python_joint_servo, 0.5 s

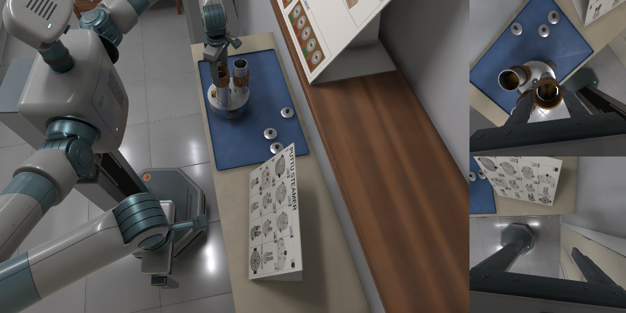R joints 12 120 4 120 -56 89 -152, 370 -476 474, 0 0 -100, 0 -100 0, 128. L joints 101 52 -97 132 -84 87 -126, 452 234 279, 0 0 -100, -43 -90 0, 66. Torso joints 847. Base. Camera 531 -618 1209, -3 47 -88, 100 -1 -4
right.servo_j([0.210, 2.090, 0.077, 2.102, -0.979, 1.560, -2.650])
right.gripper.move(0.128)
left.servo_j([1.759, 0.915, -1.686, 2.304, -1.467, 1.518, -2.202])
left.gripper.move(0.066)
torso.move(0.847)
base.move(0.000, 0.000, 0.000)

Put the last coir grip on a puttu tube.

right.servo_j([0.212, 2.090, 0.076, 2.101, -0.979, 1.561, -2.650])
left.servo_j([1.636, 0.906, -1.774, 2.305, -1.646, 1.431, -2.183])
left.gripper.move(0.054)
